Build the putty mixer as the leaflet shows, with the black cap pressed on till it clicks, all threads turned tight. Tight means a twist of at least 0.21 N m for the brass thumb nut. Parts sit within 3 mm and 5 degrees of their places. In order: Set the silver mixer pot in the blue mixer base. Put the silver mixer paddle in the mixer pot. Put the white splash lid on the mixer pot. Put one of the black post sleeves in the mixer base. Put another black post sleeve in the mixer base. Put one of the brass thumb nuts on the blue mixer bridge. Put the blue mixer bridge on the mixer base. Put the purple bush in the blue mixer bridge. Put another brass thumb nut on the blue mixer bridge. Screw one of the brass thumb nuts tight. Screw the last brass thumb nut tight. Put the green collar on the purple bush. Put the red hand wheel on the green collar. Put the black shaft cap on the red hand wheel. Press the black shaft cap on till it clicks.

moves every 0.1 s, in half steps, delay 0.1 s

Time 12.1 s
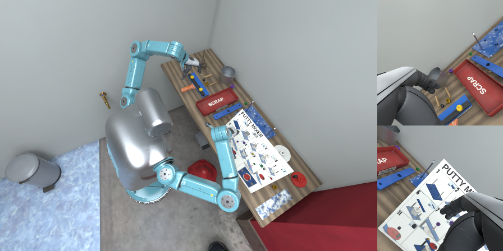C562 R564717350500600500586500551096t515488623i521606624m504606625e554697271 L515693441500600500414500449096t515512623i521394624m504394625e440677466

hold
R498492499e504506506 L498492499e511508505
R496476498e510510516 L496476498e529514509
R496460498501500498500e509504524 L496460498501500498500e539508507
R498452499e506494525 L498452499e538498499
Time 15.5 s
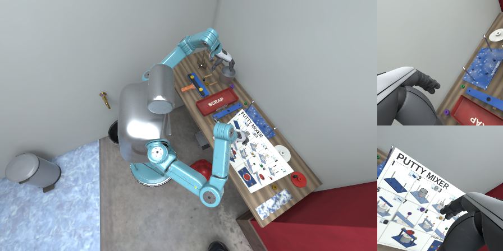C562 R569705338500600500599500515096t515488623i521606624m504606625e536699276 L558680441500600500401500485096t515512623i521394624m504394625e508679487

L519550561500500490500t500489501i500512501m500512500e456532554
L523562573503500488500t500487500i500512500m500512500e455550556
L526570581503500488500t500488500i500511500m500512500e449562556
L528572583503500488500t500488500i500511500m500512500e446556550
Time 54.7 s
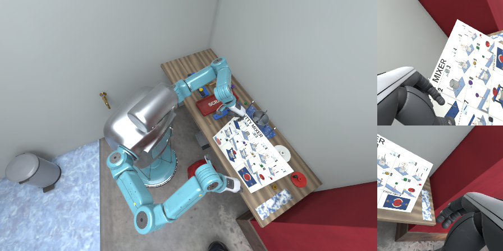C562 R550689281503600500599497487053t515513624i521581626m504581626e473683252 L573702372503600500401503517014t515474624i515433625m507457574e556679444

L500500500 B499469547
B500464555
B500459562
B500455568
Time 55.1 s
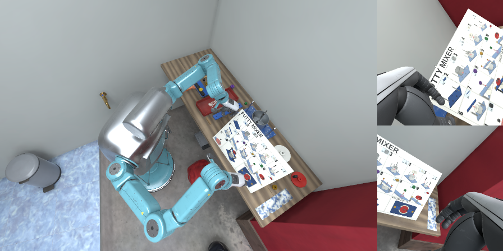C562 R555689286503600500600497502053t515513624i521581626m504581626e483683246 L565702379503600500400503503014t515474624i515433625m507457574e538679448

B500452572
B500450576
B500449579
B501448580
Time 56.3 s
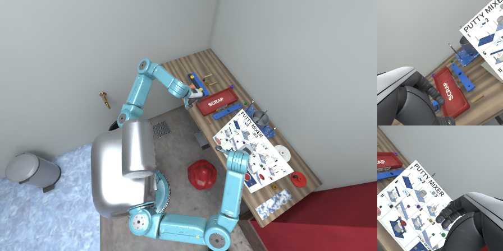C562 R568689315502600502577497563053t515513624i521581626m504581626e536683240 L519702395503600502420503441014t515474624i515433625m507457574e455679433

R500500500 B499477536
B499483526
B499489516
B500495507
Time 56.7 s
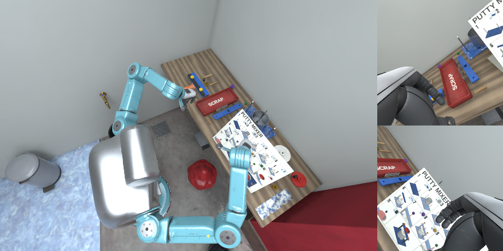C562 R568689320502600502571497571053t515513624i521581626m504581626e545683242 L511702394502600502426503433014t515474624i515433625m507457574e442679425

B501496506
B501492512
B502485522
B503479532
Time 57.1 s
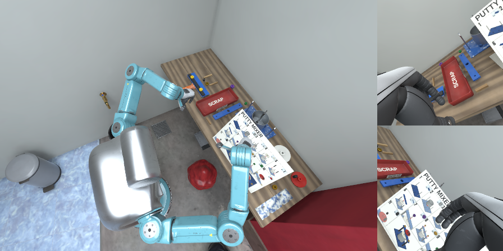C562 R569689322502600502568497573053t515513624i521581626m504581626e548683243 L509702395502600502428503431014t515474624i515433625m507457574e440679423

B505472541
B506467549
B507462557
B508458563
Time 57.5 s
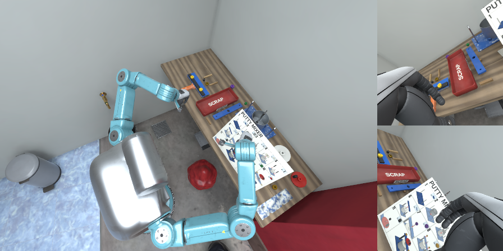C562 R570689330502600502558497581053t515513624i521581626m504581626e559683248 L502702393502600503438503422014t515474624i515433625m507457574e430679413

B509455568
B510452573
B511449577
B511447580
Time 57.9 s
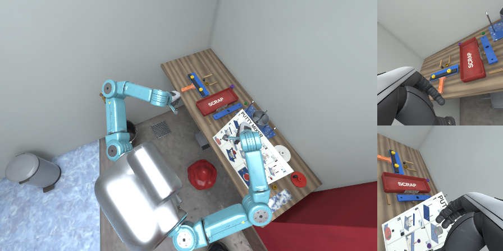C562 R571689342501600503540497592053t515513624i521581626m504581626e576683259 L490702390501600503456503410014t515474624i515433625m507457574e416679395

B511447581
B511447581
B512447580
B511448578
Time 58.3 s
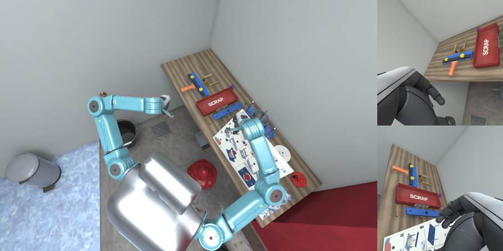C562 R568689356501600503516497599053t515513624i521581626m504581626e594683277 L479702382501600503479503402014t515474624i515433625m507457574e406679369

B510451575
B509454570
B509457565
B508460559
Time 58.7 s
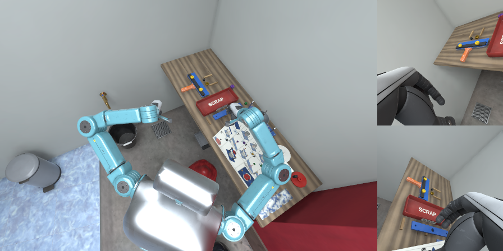C562 R563689367500600503494497600053t515513624i521581626m504581626e606683296 L470702374500600503501503400014t515474624i515433625m507457574e401679344

B507465553
B505470545
B504476536
B503482527
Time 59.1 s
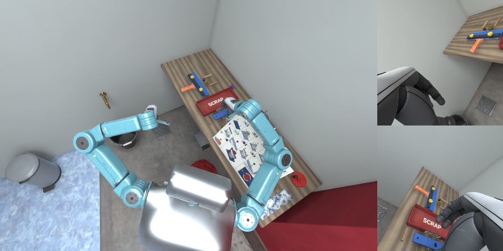C562 R558689375499600503479497598053t515513624i521581626m504581626e611683312 L465702367499600503516503401014t515474624i515433625m507457574e402679326

B502488518
B501494509
hold
hold
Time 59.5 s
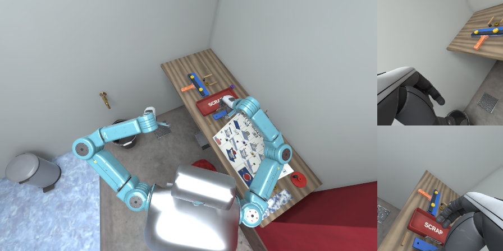C562 R557689377499600503474497597053t515513624i521581626m504581626e613683318 L464702364499600503521503402014t515474624i515433625m507457574e403679319

hold
hold
R523490500
R548482500498498500500
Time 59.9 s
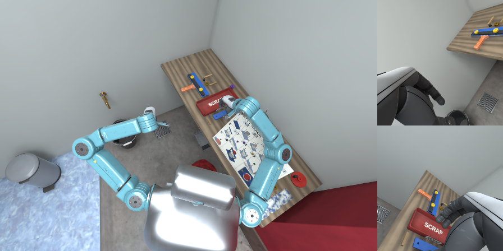C562 R557689377499600503474497597053t515513624i521581626m504581626e613683318 L464702365499600503521503402014t515474624i515433625m507457574e403679319

R574474500498498499500
R588472498496496499500
R597474494496496499500
R600480489498494499500
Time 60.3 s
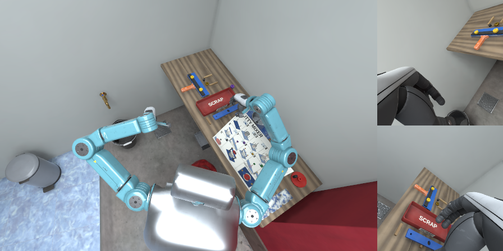C562 R573684377500600501472499596053t515513624i521581626m504581626e618682315 L464702365499600503521503402014t515474624i515433625m507457574e403679319

R601488485498494499500
R600496481498494499500
R599504477498492499500e542510463
R598508473498490499500e543514458
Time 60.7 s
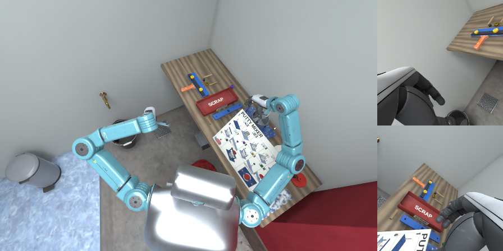C562 R594682373500600499468501595053t515513624i521581626m504581626e626684308 L464702365499600503521503402014t515474624i515433625m507457574e403679319

R598512471500492500500e542516461
R598516471500492500500e540520461
R596522470500492500500e539518457
R595524468500492500500
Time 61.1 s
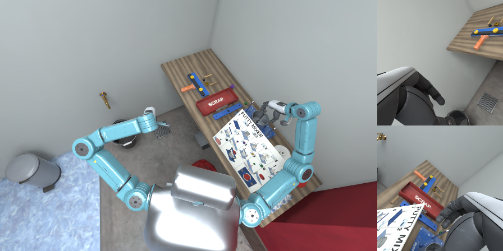C562 R614685367500600499462501592053t515513624i521581626m504581626e635687300 L464702365499600503521503402014t515474624i515433625m507457574e403679319

R593530468500492500500
R591536469500494500500
R589542469500494500500
R587546470500494500500
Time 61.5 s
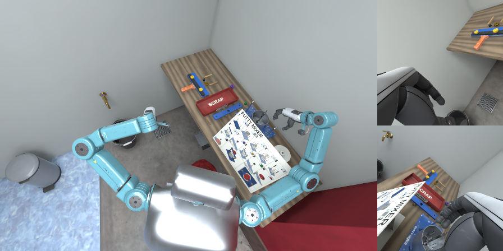C562 R633691361500600500457500590053t515513624i521581626m504581626e641692291 L464702365499600503521503402014t515474624i515433625m507457574e403679319

R584552473
R580558474500496498500
R576564475500494498500
R573568478500492498500
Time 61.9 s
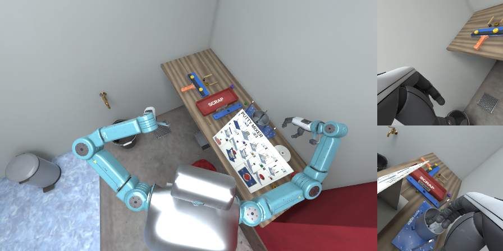C562 R651702355500600500454500589053t515513624i521581626m504581626e646697284 L464702365499600503521503402014t515474624i515433625m507457574e403679319

R567576479498494499500
R559582481498494500500
R553586482500494500500
R546590484502496500500e509524471
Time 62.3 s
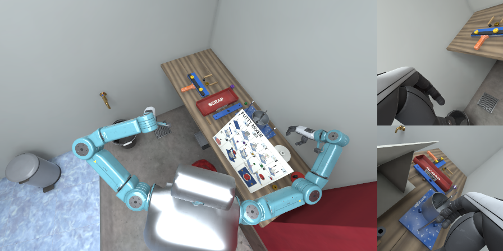C562 R664719351500600499450501586053t515513624i521581626m504581626e648702278 L464702365499600503521503402014t515474624i515433625m507457574e403679319

R540594486502496500500e507524469
R533596485502498501500e508522475
R528596489502498501500
R522590490502498501500
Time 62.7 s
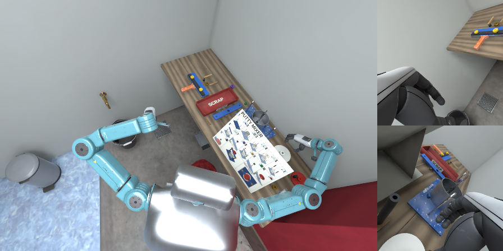C562 R672738348500600500448499585053t515513624i521581626m504581626e650707273 L464702365499600503521503402014t515474624i515433625m507457574e403679319

R515574492504500501500
R511556493502500501500
R505532497
hold
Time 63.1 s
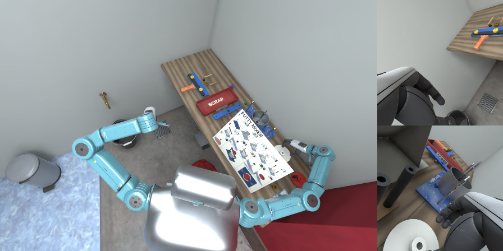C562 R675752346499600502447497585053t515513624i521581626m504581626e650711270 L464702364499600503521503402014t515474624i515433625m507457574e403679319

hold
hold
hold
hold
R500518500t500502500i500499500m500499500
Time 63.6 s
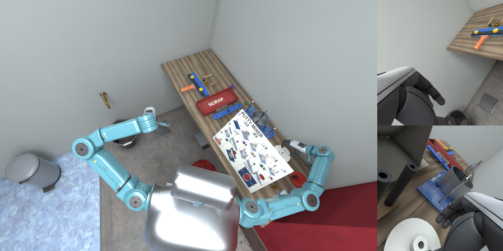C562 R675753346499600502447497585053t515513624i521581626m504581626e650712270 L464702365499600503521503402014t515474624i515433625m507457574e403679319

R500536500502500501500t501512499i500493499m500496499
R500550500t500502500i500498500m500498500
R500552500t500510499i500493499m500496499
R500548500t499496500i500501500m500499500
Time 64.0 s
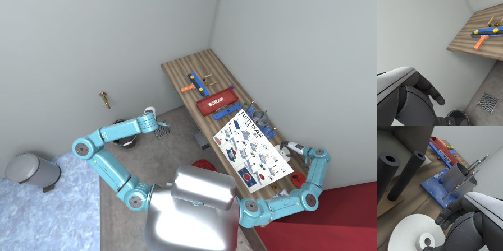C562 R675761346498600503447496585044t516519624i521577625m504579625e650714270 L464702365499600503521503402014t515474624i515433625m507457574e403679319

R500536500
R500520500
hold
hold
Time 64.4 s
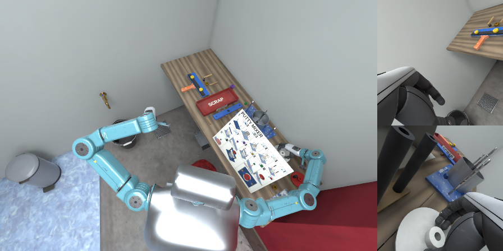C562 R675767346498600503447496585046t515516624i521578625m504578625e649716270 L464702365499600503521503402014t515474624i515433625m507457574e403679319

hold
Rt500505500i500496500m500496500
hold
Ri500496500m500496500
Rt500504500i500496500m500496500
Ri500496500m500496500
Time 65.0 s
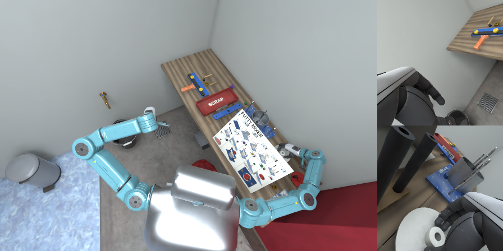C562 R675767346498600503447496585039t515520624i521574625m504574625e649716270 L464702365499600503521503402014t515474624i515433625m507457574e403679319

Rt500503500i500496500m500496500
Rt500503500i500496500m500496500
Rt500503500i500496500m500496500
Rt500503500i500496500m500496500
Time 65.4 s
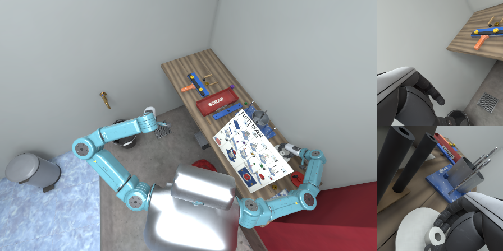C562 R675767346498600503447496585031t515523624i521569625m504569625e649716270 L464702365499600503521503402014t515474624i515433625m507457574e403679319

Rt500500501i500496500m500495500
Rt500499500i500498500m500501500
Rt501507498i500497499m500499499
Rt501516496i500494498m500497498
Rt502518495i500492497m500495498
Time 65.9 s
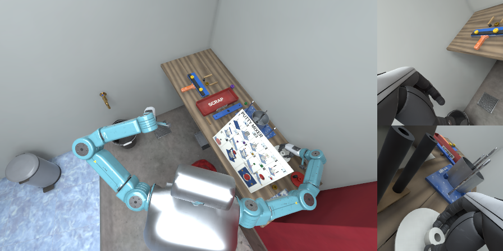C562 R675767346498600503447496585028t515523624i521565625m504567625e649716270 L464702365499600503521503402014t515474624i515433625m507457574e403679319

Rt501513497i500493498m500496499
Rm500495499
hold
hold
R495476503500502500500
